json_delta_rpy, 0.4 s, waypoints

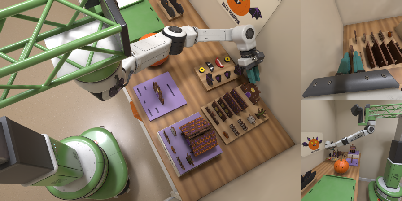R 975 -119 153, 5 -76 -64, -100 -7 0, 15. Base. Camera 331 -333 1076, 16 33 -93, 90 -43 0

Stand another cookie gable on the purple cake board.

{"arm": {"position": {"x": 1.7, "y": -32.6, "z": -26.5}, "rotation": {"roll": 0.0, "pitch": 0.0, "yaw": 0.4}, "grip": 0.12}}
